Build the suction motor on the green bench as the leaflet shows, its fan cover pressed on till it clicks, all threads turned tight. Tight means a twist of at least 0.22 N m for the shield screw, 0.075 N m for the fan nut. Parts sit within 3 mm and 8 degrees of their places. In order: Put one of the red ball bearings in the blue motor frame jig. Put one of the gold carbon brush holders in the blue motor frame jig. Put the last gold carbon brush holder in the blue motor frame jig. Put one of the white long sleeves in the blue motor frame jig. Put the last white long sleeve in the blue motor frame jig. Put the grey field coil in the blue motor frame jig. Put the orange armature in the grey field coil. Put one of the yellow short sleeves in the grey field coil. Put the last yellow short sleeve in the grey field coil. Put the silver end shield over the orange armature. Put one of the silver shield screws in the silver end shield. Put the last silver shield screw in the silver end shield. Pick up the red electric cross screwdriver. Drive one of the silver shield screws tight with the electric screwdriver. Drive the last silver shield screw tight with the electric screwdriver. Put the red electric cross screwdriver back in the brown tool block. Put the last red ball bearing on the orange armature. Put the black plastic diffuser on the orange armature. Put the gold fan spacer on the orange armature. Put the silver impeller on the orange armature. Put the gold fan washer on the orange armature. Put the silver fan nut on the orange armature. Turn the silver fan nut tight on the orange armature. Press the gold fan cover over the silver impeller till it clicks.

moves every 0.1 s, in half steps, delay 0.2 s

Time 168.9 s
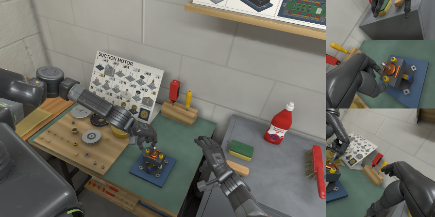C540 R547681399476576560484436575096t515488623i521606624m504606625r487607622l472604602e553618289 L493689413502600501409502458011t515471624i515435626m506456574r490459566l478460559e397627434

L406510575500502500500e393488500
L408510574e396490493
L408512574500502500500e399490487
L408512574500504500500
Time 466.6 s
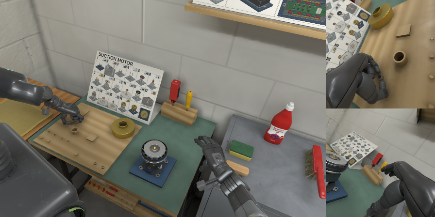C540 R547681399477576560484436575096t515488623i521606624m504606625r487607622l472604602e555619288 L394718469500600500404500473012t518472606i517434608m506457574r490460566l479461560e330625416

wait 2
Lt500495500i501504501
hold
Li501505500
Lt500498500i500505500
Li500505500
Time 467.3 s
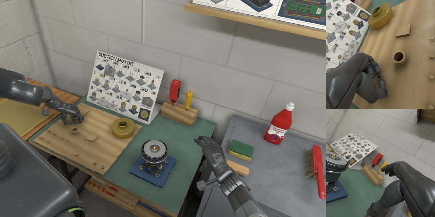C540 R547681399477576560484436575096t515488623i521606624m504606625r487607622l472604602e555619288 L394718469500600500404500473008t518469607i518437608m506457574r490460566l479461560e331625417

Lt500498500i500505500
Li500500501
Lt500500499i500501499l500500499
Lt501497498i501503498m500500497r500500497l500500497
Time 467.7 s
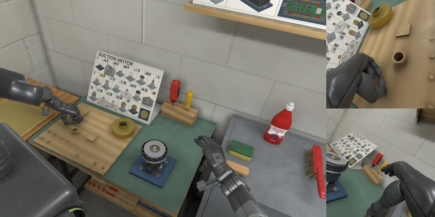C540 R547681399477576560484436575096t515488623i521606624m504606625r487607622l472604602e555619288 L394718469500600500404500473003t518467607i518441608m506457574r490460566l479461560e331625417

Li501504498
Lt501496498i501505498m500500497r500500497
Lt500496499m500500497r500500497l501499498
Lm500500497l501499498
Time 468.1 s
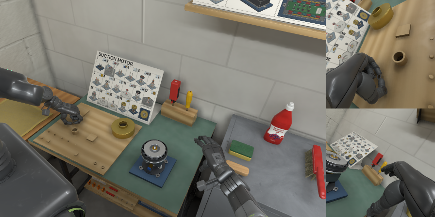C540 R546681399477576560484436575096t515488623i521606624m504606625r487607622l472604602e555619288 L394718469500600500404500473002t518466606i519442607m506457572r490460564l479461557e331625416

Lm500500497r500500497l501499498
Lt500496498m500500497r500500497l500500498
L500496500
L500488500m500500497r500499497l500500498
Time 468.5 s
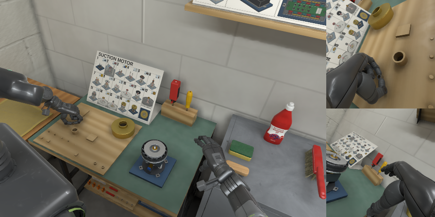C540 R547681399477576560484436575096t515488623i521606624m504606625r487607622l472604602e555619288 L394718469500600500404500473002t518466606i519442607m506457568r490460561l479460555e331625416

L502472499
L511448491
L525430484m500499498r500499499l500499498
L553434468500496500500
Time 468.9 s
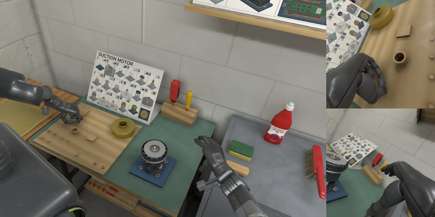C540 R546681399477576560484436575096t515488623i521606624m504606625r487607622l472604602e555619288 L394716469500600500404500473002t518466606i519442607m506456565r490459557l479459553e330625416

L578450455500492500500
L595464448500490500500m500499499r499498499
L600468445500492500500e524492523
L599472443500492500500e535488531
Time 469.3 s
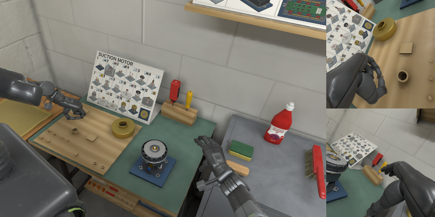C540 R546681399477576560484436575096t515488623i521606624m504606625r487607622l472604602e555619288 L403704464500600500404500471002t518466606i519442607m506455563r490459557l478459551e327622414

L599472443500490500500
L595472445500490500500
L597470444499490498500
L596472442499490498500
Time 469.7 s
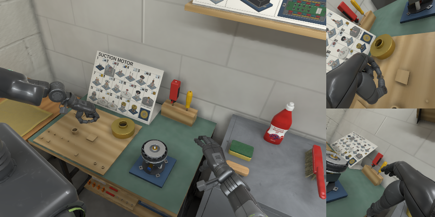C540 R547681399477576560484436575096t515488623i521606624m504606625r487607622l472604602e555619288 L423699453500600500406500465003t518466606i519442607m506455562r490457556l478458551e334620419

L597472444500490500500
L597472444500492500500e587496541
L595472445500492500500e592492538
L594472443500490500500
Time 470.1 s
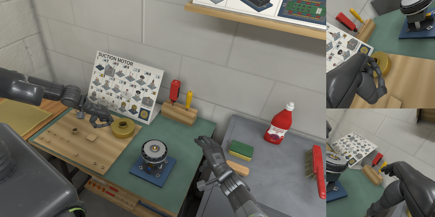C540 R547681399477576560484436575096t515488623i521606624m504606625r487607622l472604602e555619288 L443693442500600500409500459003t518466606i519442607m506455562r490457556l478458551e346620427

L595470445499490498500
L595472445499492498500
L595472445500492500500e612492516
L594472443502492499500e614490508
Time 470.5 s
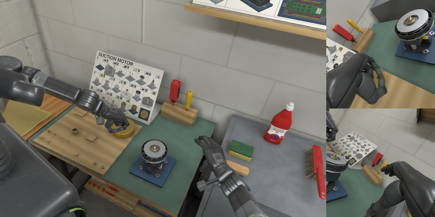C540 R547681399477576560484436575096t515488623i521606624m504606625r487607622l472604602e555619288 L462688431500600500411500454003t518466606i519442607m506455562r490457556l478458551e365619434

L596470442502490499500e621490500
L594472443500490500500e619492492
L594474446500492500500e617492484
L583480452502494499500e602494478
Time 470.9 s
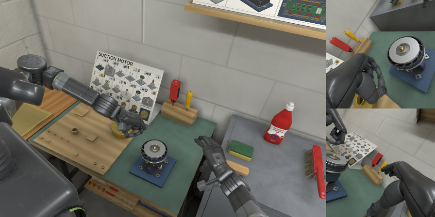C540 R547681399477576560484436575096t515488623i521606624m504606625r487607622l472604602e554619288 L482683421500600500414500448003t518466606i519442607m506455562r490457556l478458551e388618436

L568492458502494499500
L541506475
L515518490499498498500
L498518501
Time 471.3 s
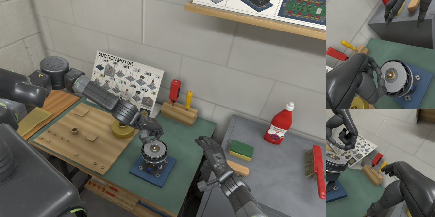C540 R547681399477576560484436575096t515488623i521606624m504606625r487607622l472604602e555619288 L499679411500600500417500444003t518466606i519442607m506455562r490457556l478458551e408617432

hold
hold
hold
hold
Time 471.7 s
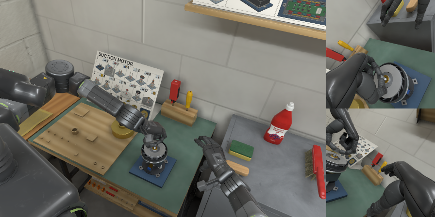C540 R547681399477576560484436575096t515488623i521606624m504606625r487607622l472604602e555619288 L502682410500600500418500443003t518466606i519442607m506455562r490457556l478458551e411619432

hold
hold
L494498501
hold
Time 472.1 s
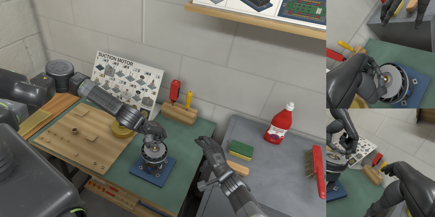C540 R547681399477576560484436575096t515488623i521606624m504606625r487607622l472604602e555619288 L502682410500600500418500443003t518466606i519442607m506455562r490457556l478458551e411619432

hold
hold
L498500496504500498500
L498502496506500494500
L498502496
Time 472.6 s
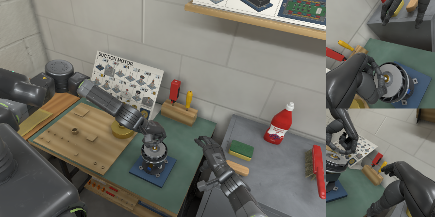C540 R547681399477576560484436575096t515488623i521606624m504606625r487607622l472604602e555619288 L501682410500600500418500443003t518466606i519442607m506455562r490457556l478458551e411619432

hold
hold
hold
hold
L497502499501500497500
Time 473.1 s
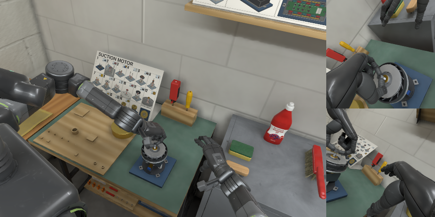C540 R547681399477576560484436575096t515488623i521606624m504606625r487607622l472604602e555619288 L502683409503600503418504443003t518466606i519442607m506455562r490457556l478458551e411620432

L497508499
L497510499
L498508501
hold
L497502499
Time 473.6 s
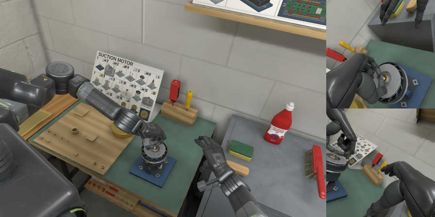C540 R547681399477576560484436575096t515488623i521606624m504606625r487607622l472604602e555619288 L502684409504600503418505443003t518466606i519442607m506455562r490457556l478458551e411621432

hold
hold
hold
L497498499500480500500t500495498i501507496
L496498500500460500500t500494498i501508496e533502486
